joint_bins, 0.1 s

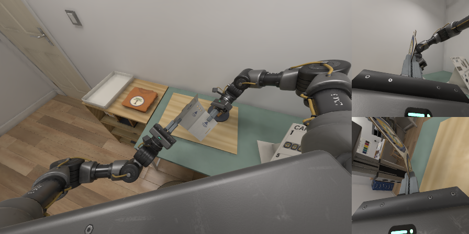R joints 85 50 -115 85 -49 61 55, 439 -267 164, -43 77 -47, 80 9 -59, 1. L joints 39 21 -102 114 49 4 14, 397 -84 274, 45 -79 42, -80 -57 -20, 2. Torso joints 782. Base. Camera 121 -15 688, 57 -12 -81, -21 -98 0

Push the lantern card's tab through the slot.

129 128 130 129 124 128 137 1 128 127 126 127 131 129 112 0 128 128 128 128
